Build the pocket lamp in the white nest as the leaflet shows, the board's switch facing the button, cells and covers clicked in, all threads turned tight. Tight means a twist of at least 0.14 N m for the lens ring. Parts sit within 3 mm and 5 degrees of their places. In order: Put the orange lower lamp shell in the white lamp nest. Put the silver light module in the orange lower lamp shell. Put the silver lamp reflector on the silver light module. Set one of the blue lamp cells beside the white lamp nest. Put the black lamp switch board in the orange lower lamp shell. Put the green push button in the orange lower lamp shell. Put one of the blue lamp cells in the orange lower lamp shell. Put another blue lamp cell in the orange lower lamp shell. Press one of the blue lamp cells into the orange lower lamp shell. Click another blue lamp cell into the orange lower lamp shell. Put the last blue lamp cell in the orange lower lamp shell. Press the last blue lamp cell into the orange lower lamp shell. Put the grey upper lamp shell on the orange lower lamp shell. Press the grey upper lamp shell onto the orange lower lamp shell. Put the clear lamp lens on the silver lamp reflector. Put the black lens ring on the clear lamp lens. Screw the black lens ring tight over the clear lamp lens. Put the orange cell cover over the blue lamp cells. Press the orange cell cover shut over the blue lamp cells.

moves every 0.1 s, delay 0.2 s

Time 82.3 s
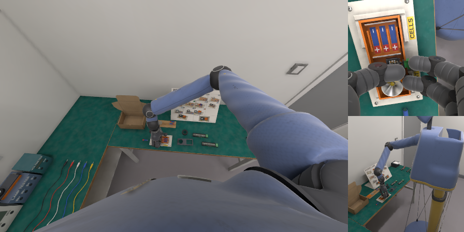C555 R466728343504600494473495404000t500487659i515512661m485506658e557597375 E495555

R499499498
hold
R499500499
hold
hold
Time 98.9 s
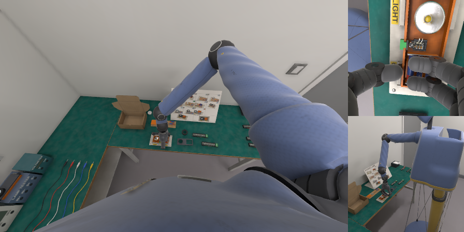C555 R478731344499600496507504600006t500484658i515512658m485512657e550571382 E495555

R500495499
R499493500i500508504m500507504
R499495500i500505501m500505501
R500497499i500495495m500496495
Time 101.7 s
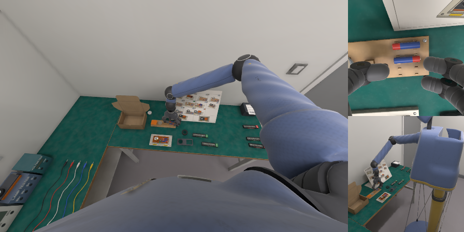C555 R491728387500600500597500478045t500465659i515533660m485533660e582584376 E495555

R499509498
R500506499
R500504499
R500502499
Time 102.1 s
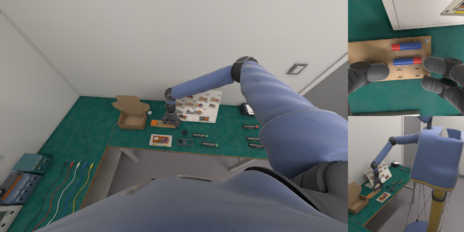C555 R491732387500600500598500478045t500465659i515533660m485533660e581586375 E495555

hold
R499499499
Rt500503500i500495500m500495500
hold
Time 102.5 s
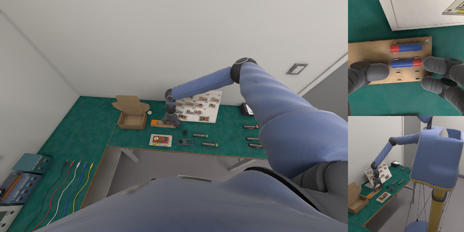C555 R491733387500600500598500478045t500465659i515533660m485533660e581587375 E495555

Rt500505500i500495500m500495500
Rt500501500i500499500m500499500
Rt500503499i500499499m500499499
Ri500498499m500498499
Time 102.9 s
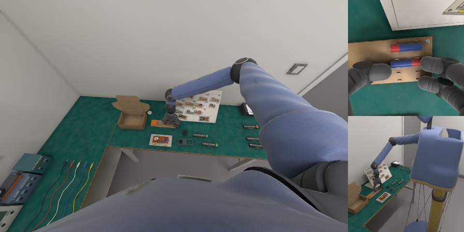C555 R491733386500600500598500478038t500468659i515528660m485529660e581587375 E495555

Rt500503499
Rt500503499i500497499
Rm500499500
Rm500499500
Rt500503499i500496499
R499493498500504500500m500499500
R498483496500510500500
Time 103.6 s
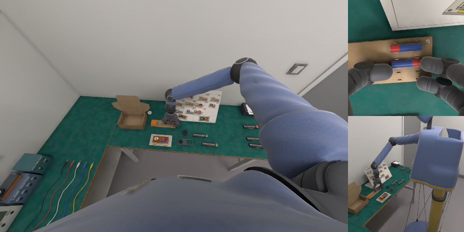C555 R491733387500600500598500478035t500470659i515529660m485526659e581587375 E495555

R497479491500519500500e506495500
R495481486500531500500
R494485484499538500500
R494489483499540501500
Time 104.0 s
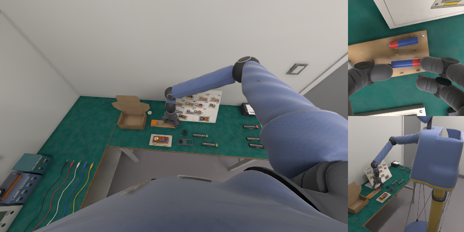C555 R491728385499600501593501462035t500470659i515529660m485526659e583585375 E495555

R494491484499540501500
R494494484499540500500
R494495485499540500500e503514495
R493497484499540501500e503513495
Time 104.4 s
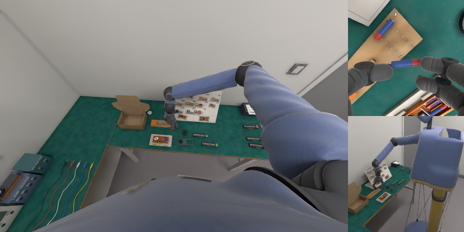C555 R488722378498600500555501416035t500470659i515529660m485526659e588591373 E495555

R494497485499540501500
R495498485498540501500
R495499485498540500500
R494499484498540500500
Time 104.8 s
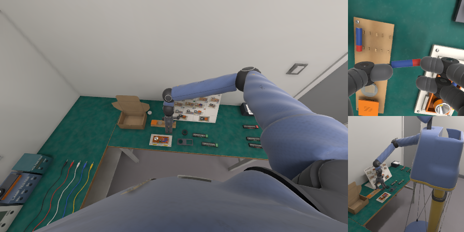C555 R486721371497600500496500400035t500470659i515529660m485526659e589597370 E495555

R493499485498540501500
R493500484498540501500e503515493
R494501484498540501500e502514493
R494501483498540501500e499502499
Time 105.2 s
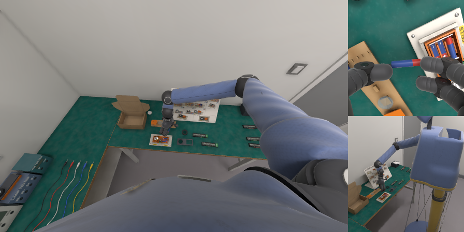C555 R483721365495600500438497421035t500470659i515529660m485526659e591605367 E495555

R494502482498540501500e497500501
R492502482497540501500e499510496
R492506480497538501500e498509497
R494509482497532501500e495502500
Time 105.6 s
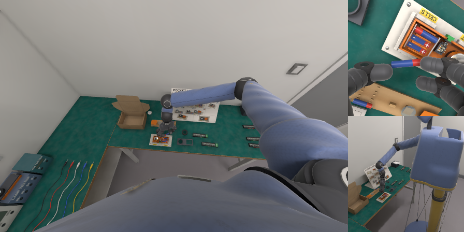C555 R481722358493600501404494472035t500470659i515529660m485526659e590607366 E495555

R495509486498523500500e497504499
R498504494499511500500
hold
hold
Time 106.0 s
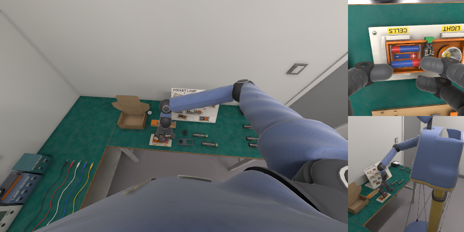C555 R478725351492600500402492520035t500470659i515529660m485526659e588610365 E495555

R499499499
R499499499500501500500
R499499499501503500500
R500501500501503500500
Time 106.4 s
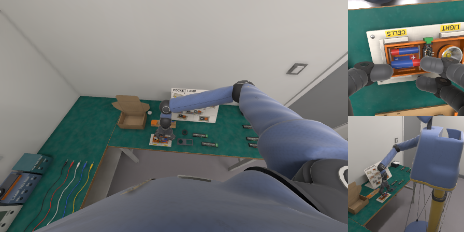C555 R478726351492600500403492523035t500470659i515529660m485526659e588611365 E495555

R500505499
R499507499500501500500
R499506499
Rt500502499i500498499
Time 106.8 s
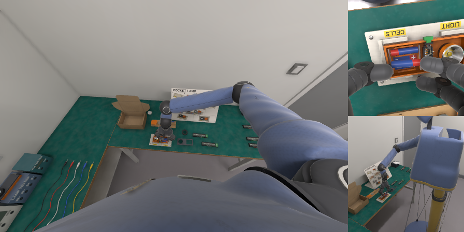C555 R479727351492600501404492526035t500470659i515529660m485526659e588612364 E495555

R500500499t500499500i500499500
Rt500498500i500502500m500502500
Rt500497500i500503500m500503500
Rt500496500i500504500m500505500
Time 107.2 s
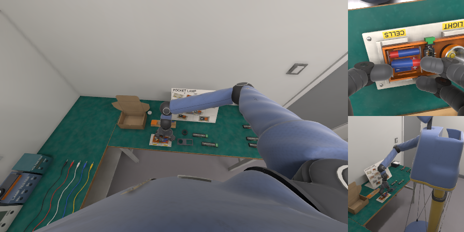C555 R479729351492600501404492527035t500470659i515529660m485526659e588613364 E495555

Rm500505500
R499499499
hold
hold
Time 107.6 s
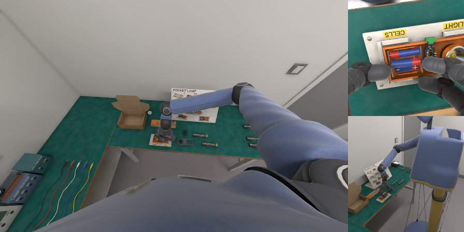C555 R479729351492600501404492527041t500467659i515532660m485529659e588613364 E495555

hold
R499495499
R499491499t500502500i500495500m500497501
R498493499501499501500t500510500i500488500m500489501
R498498499501497501500i500488500m500489501
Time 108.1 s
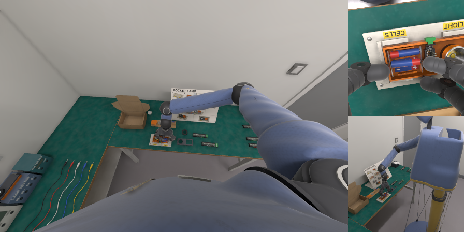C555 R479728351492600501404492527044t500466659i515532660m485532659e588613364 E495555

R498500498500496500500t500512500i500488500m500488500
R497499498500496500500t500508500i500494500m500495500
R497499498501496501500t500507500i500495500m500495500
R498499498501497501500t500499498i500495498m500495498
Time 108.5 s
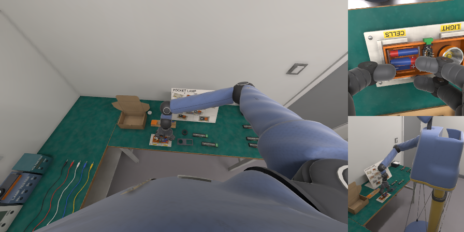C555 R478727351491600501403491523022t500476659i515520660m485521660e588613364 E495555

R498499498500497501500t500499500i500498500m500497500
R497499498500496501500t500502498i500497498m500497498
R497500498501496501500t500511495i500491496m500492496
R497500497501496501500t500502500i500499500m500499500
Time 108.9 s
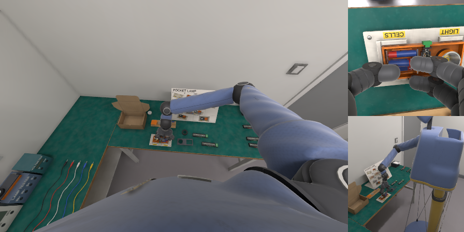C555 R477727350490599501402490518013t500480658i515515660m485515659e589613364 E495555

R498499497501496500500t500506497i500496498m500495498
R498499498500497500500t500496504i500506503m500505503
R497499498500497501500i500505502
R498500498501497501500t500496503
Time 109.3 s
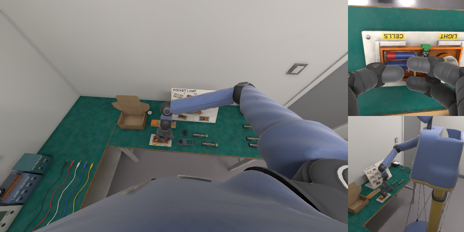C555 R476727349488599502401488511003t500486656i515511658m485511658e589613364 E495555

R499502498
R499503498500499500500e501499500
R499504499
R498505499
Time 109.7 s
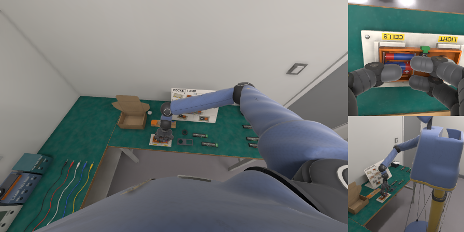C555 R476728349487599502401487508010t500483659i515515660m485515660e589613363 E495555

R499505499
R498506499
R498508499
R498509499t500499504
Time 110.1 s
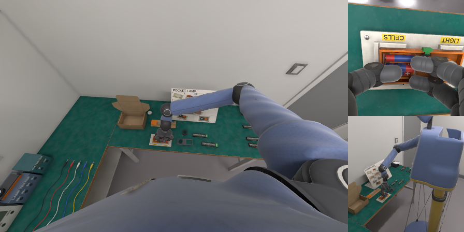C555 R476730349488599501401488507010t500483657i515515660m485516660e589613364 E495555

R497511499t500499505
R497512499t500498507
R497514499
R497515499t500497508
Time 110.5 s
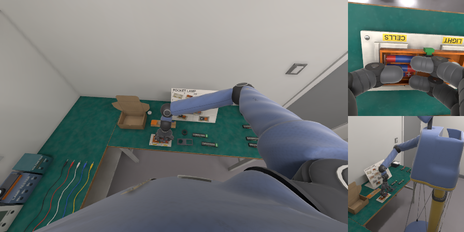C555 R476731350488599501401488507008t500485654i515515659m485516660e588614364 E495555

R497516499t500499504i500498500m500497499
Rt500504500i500494498m500493496
Rt500509497i500490496m500489494
Rt500509498i500490497
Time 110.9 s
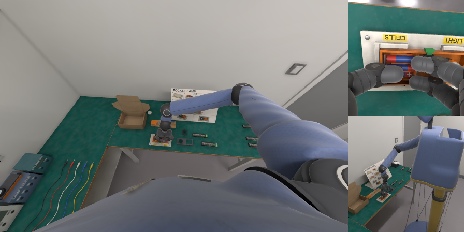C555 R476731350489599501401489507008t500485654i515516659m485515660e587614365 E495555

R496513498t500496507i500504504m500506503
R495508498t500494509i500508506
R495502499t500493510i500511507
R496501498t500493510i500510507m500504502
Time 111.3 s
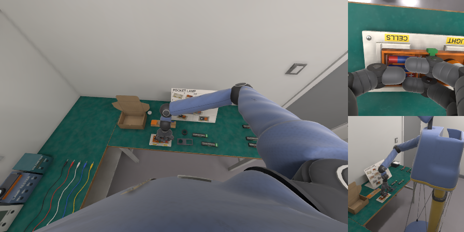C555 R476732350490600501401490507000t500488651i515508655m485506655e586614365 E495555

Ri500508505
Rt500494508
hold
R499499499500500500500
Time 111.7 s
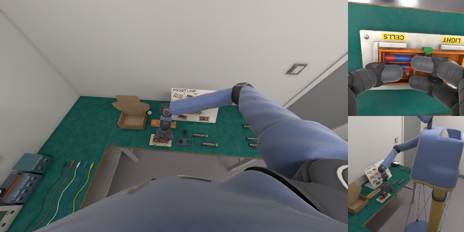C555 R476730350489599501401489507009t500484658i515517661m485515660e588614364 E495555

Rt500493506i500502501
Ri500497498
Rt500495503i500496497
Ri500496497
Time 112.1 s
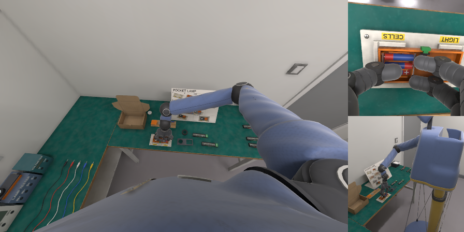C555 R476729349489599501401489507013t500483661i515520663m485515660e588613364 E495555

Rt500495502
hold
Rt500495501
Rt500496501
hold
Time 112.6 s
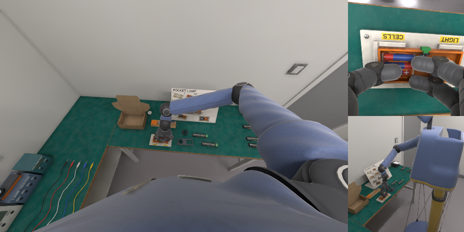C555 R476729349489599501401489507011t500482660i515516660m485515660e588613364 E495555

hold
hold
hold
Rt500498501
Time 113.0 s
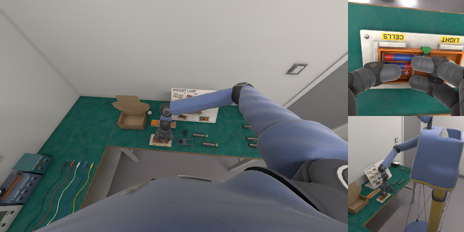C555 R476729349489599501401489507012t500482659i515516660m485515660e588613364 E495555

hold
hold
R500501499
Rt500499501
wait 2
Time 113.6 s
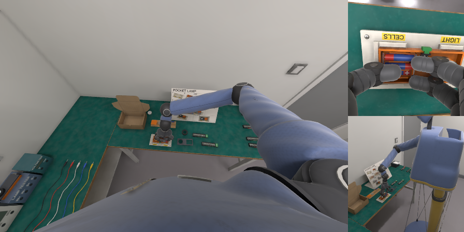C555 R476730349489599501401489507011t500482659i515516660m485515660e588613364 E495555

hold
hold
hold
Rt500499501
hold
hold
hold
Rt500500501
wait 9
Rt500499502
hold
hold
hold
Rt500499501
